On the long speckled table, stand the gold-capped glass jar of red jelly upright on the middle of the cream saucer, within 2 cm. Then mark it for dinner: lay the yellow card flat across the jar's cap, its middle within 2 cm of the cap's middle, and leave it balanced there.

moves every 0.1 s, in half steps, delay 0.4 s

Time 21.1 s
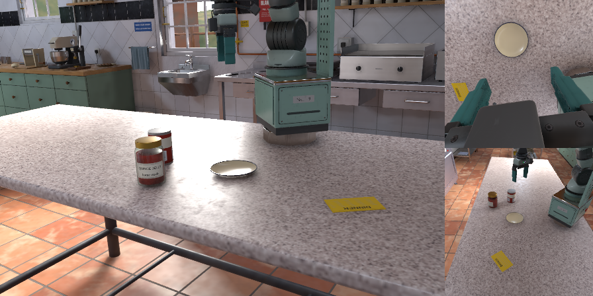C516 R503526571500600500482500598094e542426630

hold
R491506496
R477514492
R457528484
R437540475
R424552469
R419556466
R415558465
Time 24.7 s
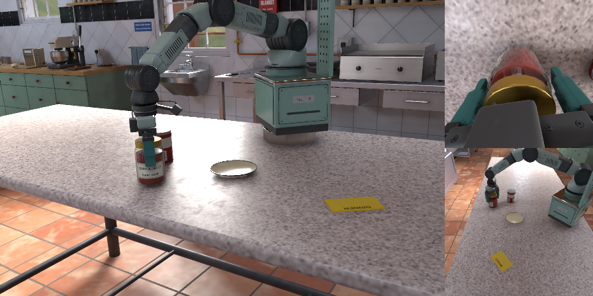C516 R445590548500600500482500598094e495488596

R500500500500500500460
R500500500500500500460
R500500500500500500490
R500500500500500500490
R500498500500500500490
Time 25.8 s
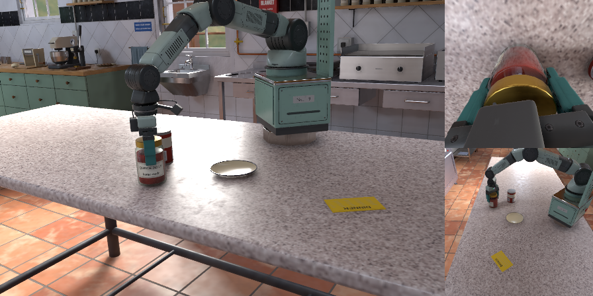C516 R446588548500600500482500598082e496486596

R594478526
R595482524
R596488527
R596494525
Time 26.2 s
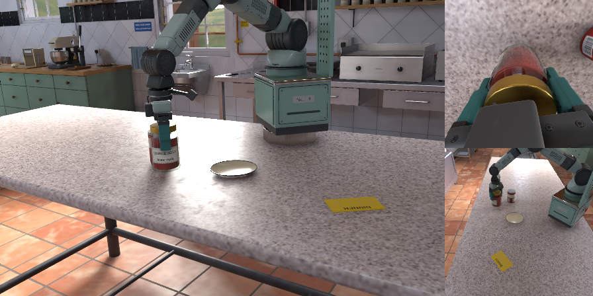C516 R461579552500600500482500598082e504468598

R592500525
R592502525
R590508524
R578514521
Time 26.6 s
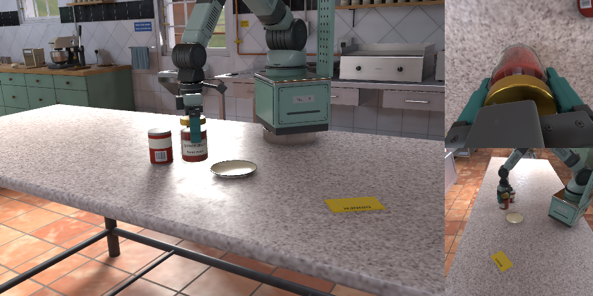C516 R482578558500600500482500598082e515456599

R557518515
R532514508
R514508504
hold
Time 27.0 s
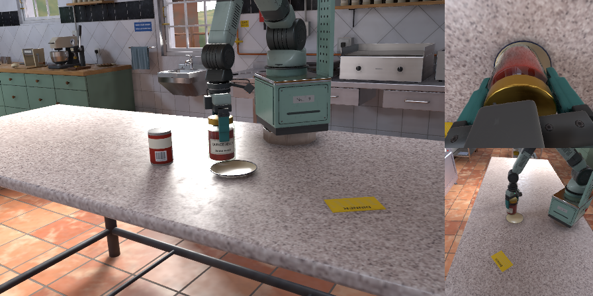C516 R501581563500600500482500598082e524451598

hold
hold
R500512500
R503526499
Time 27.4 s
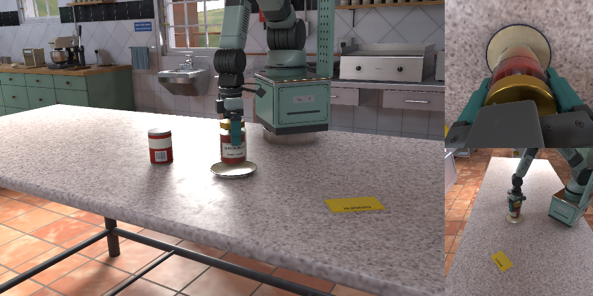C516 R505583564500600500482500598082e525452596

R502526501
R500514500
R498506499
hold
hold
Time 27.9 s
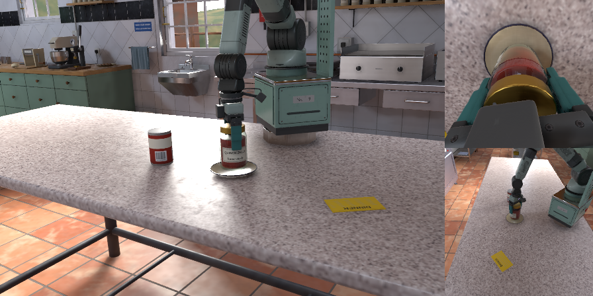C516 R506588564500600500482500598082e524455594

hold
R500502500500500500512
hold
hold
hold
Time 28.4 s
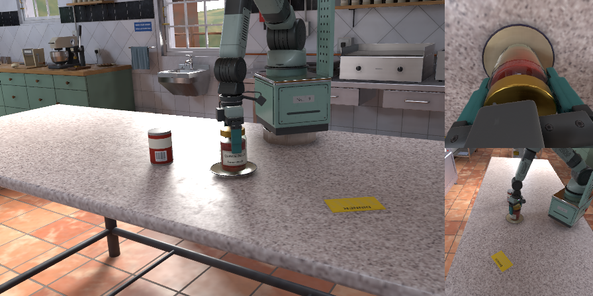C516 R505589564500600500482500598082e523456593

R502492501
R502476501
R500452500
R500426500
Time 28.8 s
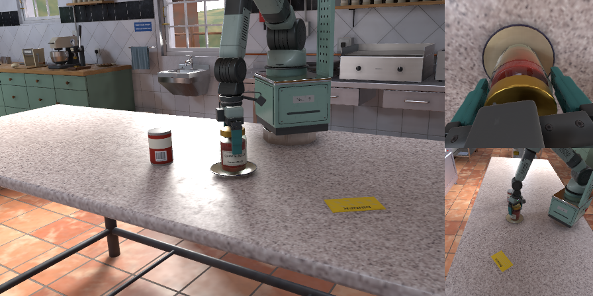C516 R505589564500600500482500598094e523456593

R504416495500502500500
R512424488
R529444471500502500500
R550464449500504500500
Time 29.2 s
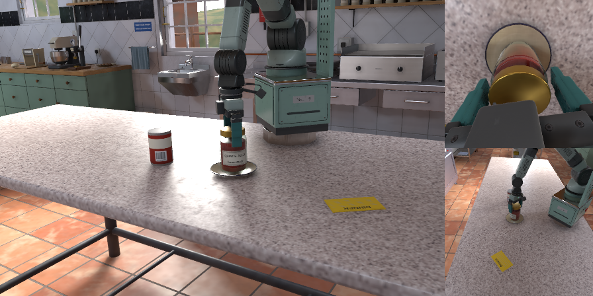C516 R505579564500600500482500598094e527449598

R567486432
R570504427500502500500
R570514425500504500500
R572520426
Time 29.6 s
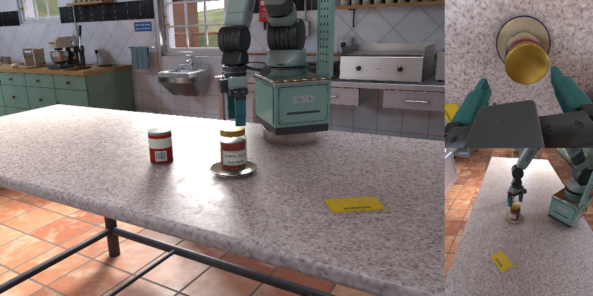C516 R512566557500600500484500599094e535443601

R572524426500504500500
R569526428
R569530428498504499500
R571534427
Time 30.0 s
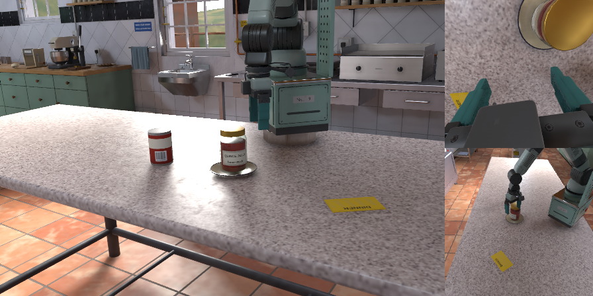C516 R528569541500600500487500599094e544448592

R571536429500502500500
R569538428500504500500
R565538431
R568542430498504499500
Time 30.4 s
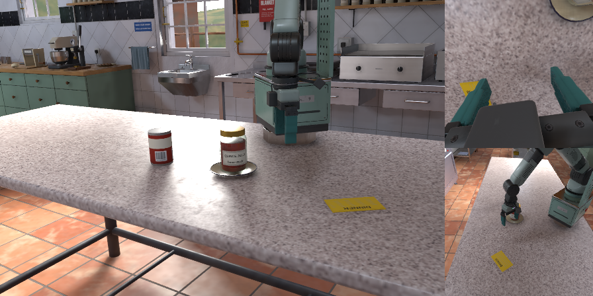C516 R543575526500600500490500599094e553458582

R568544430
R564546433498502499500
R563552437498504499500
R558556441
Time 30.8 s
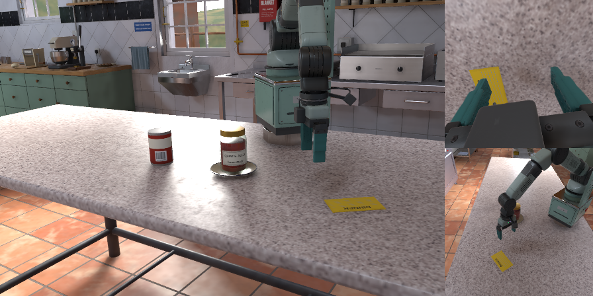C516 R558584510500600501492499600094e562473573

R543552454500502500500
R524542472
R511528485498502499500
hold
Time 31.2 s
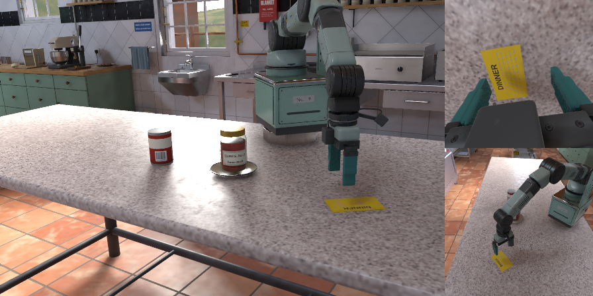C516 R572595496500600500495500600094e569495567

hold
R500500500
hold
R500510500
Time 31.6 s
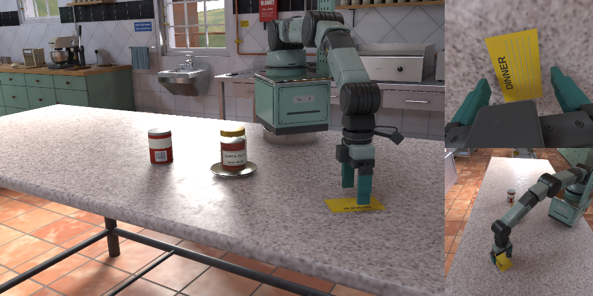C516 R575601493500600500496500600094e570506565

R496526498
R496532500
R497526501
R501514498
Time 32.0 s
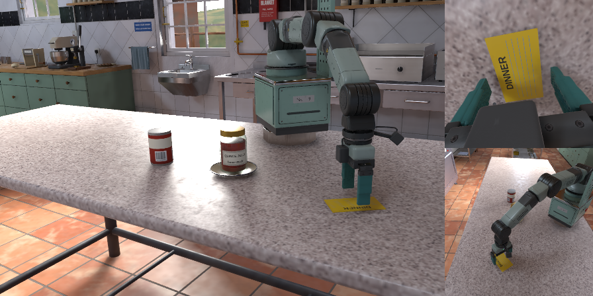C516 R575602492500600500496500600094e570506565

R500508500
hold
hold
R500502500500500500481
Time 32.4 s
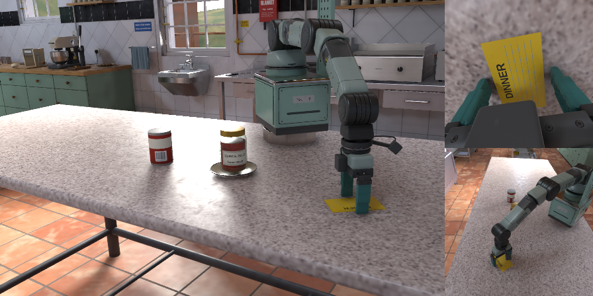C516 R575607492500600500496500600094e570511565

hold
hold
hold
R498494504
R495478506
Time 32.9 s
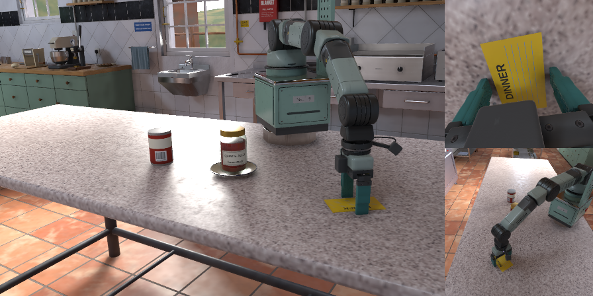C516 R575607492500600500496500600076e570512565

R484456515
R464438534
R449432553
R439434564
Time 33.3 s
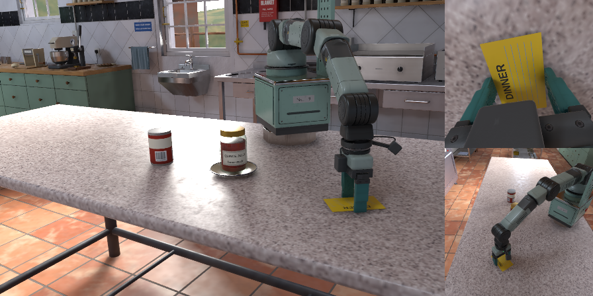C516 R574605493500600500496500600076e570509565

R436442567
R435446569
R432448570
R429450573
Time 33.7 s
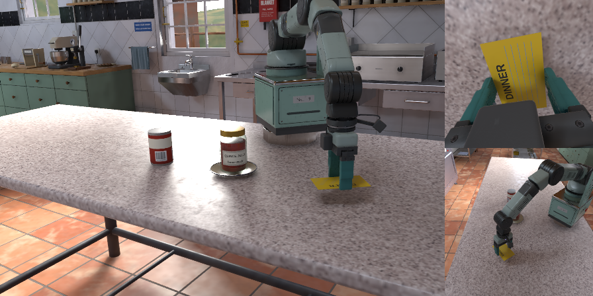C516 R564592503500600500496500600076e565484569

R430454573
R430456573
R429458573
R429462573
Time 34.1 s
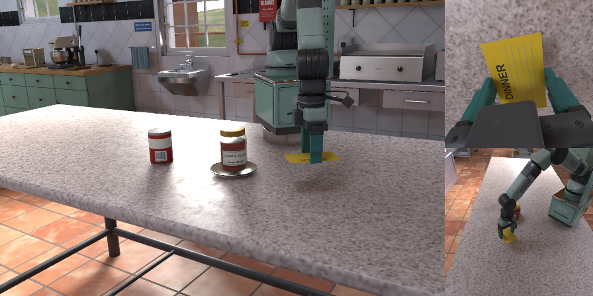C516 R549580518500600500496500600076e557465577

R428464574
R426466578
R427472576
R427478576
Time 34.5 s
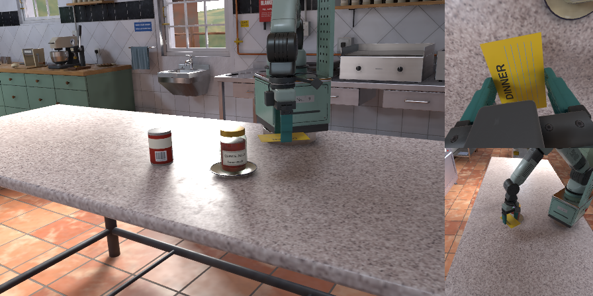C516 R534571534500600500496500600076e548452588

R427486576
R429500573
R443514560
R469526534
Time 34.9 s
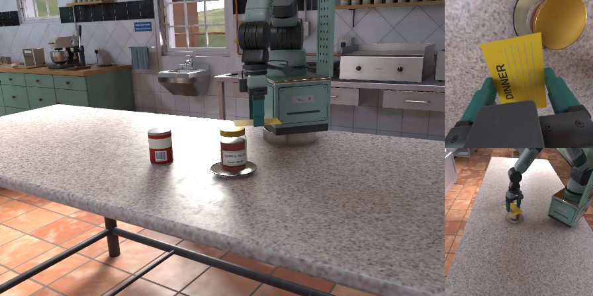C516 R518565551500600500496500600076e540443599

R486526516
hold
hold
R498500499
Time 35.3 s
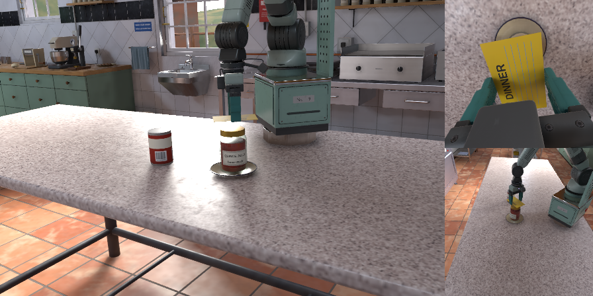C516 R506567563501600500496500600076e532442604

R498500499
R500506500
R500518500
R500524500
R500518500
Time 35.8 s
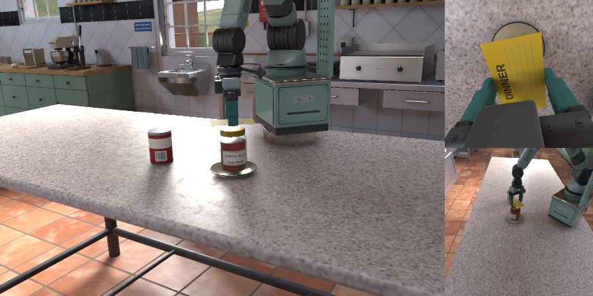C516 R505569564500600500496500600076e531443603

R500510500
hold
hold
hold
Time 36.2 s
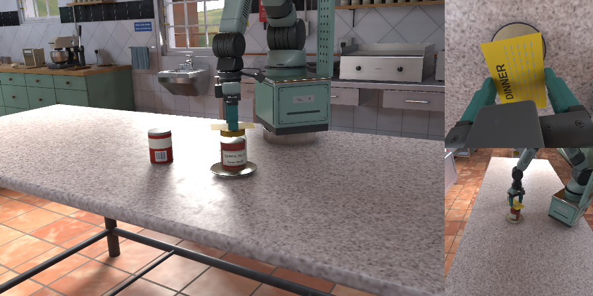C516 R505573564500600500496500600076e530445601

R500500500500500500518
hold
hold
hold
R500488500
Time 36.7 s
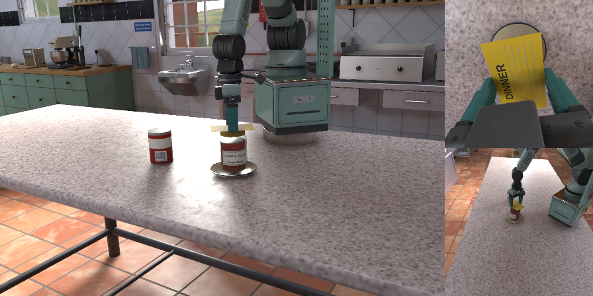C516 R505573564500600500496500600076e529446601

R502468501
R503444504
R505424509
R507418512
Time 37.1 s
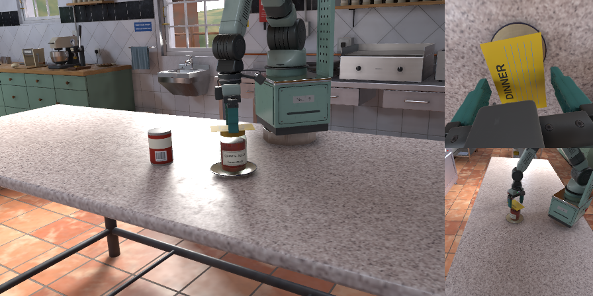C516 R505572564500600500496500600094e530445601

R509428513
R507450512
R504478506
hold
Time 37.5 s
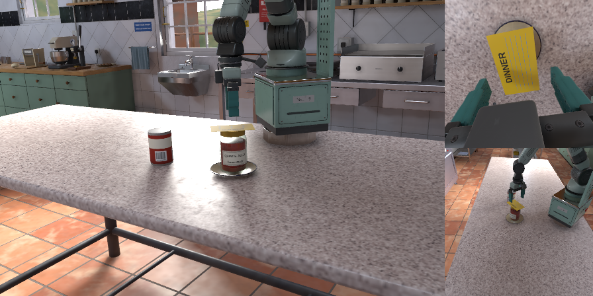C516 R506558566500600500496500600094e535437610

hold
hold
hold
hold
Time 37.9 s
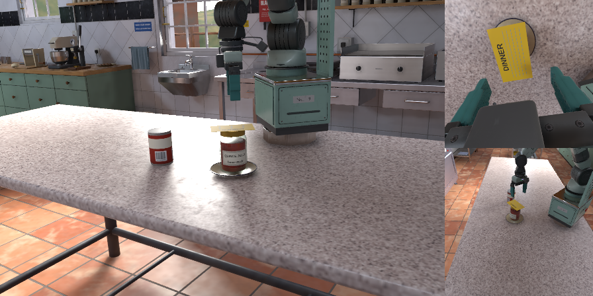C516 R507551567500600500496500600094e538433615

hold
hold
hold
hold
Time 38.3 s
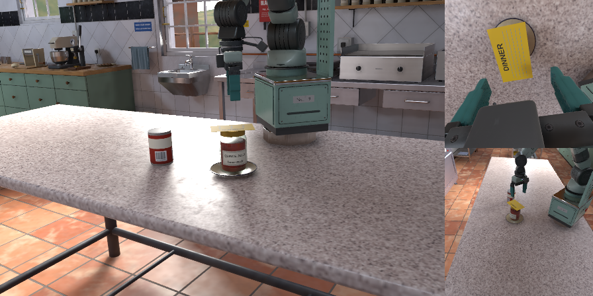C516 R507551567500600500496500600094e538433614

hold
hold
hold
hold
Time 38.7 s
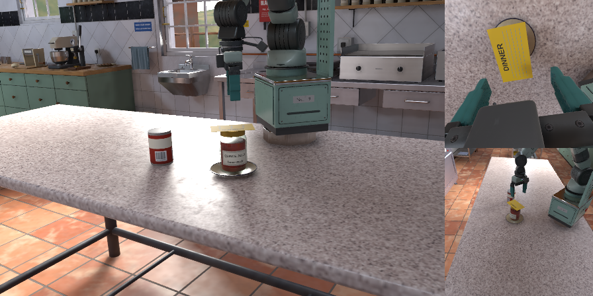C516 R507551567500600500496500600094e538433614

done
